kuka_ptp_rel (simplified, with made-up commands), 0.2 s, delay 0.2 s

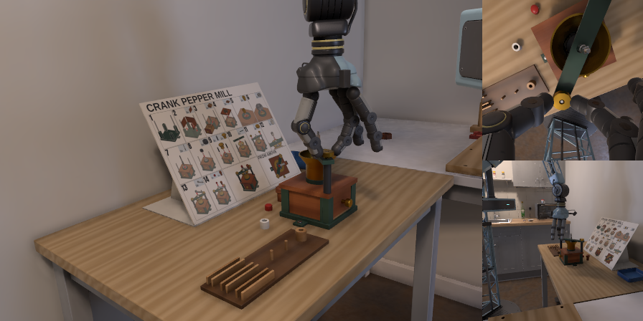R joints -54 41 -23 122 40 24 69, 508 304 997, 0 0 -100, 34 -94 0, 21, tips 0 -24 175, 30 94 176, 0 20 178, -30 95 176. Torso joints 692. Base. Camera -302 478 1212, 96 0 -28, -2 -100 -6

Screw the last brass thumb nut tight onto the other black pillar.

PTP_REL {A1 -4.54, A2 2.05, A3 -5.57, A4 0.10, A5 6.59, A6 2.75, A7 16.07}
GRIP(6.4)
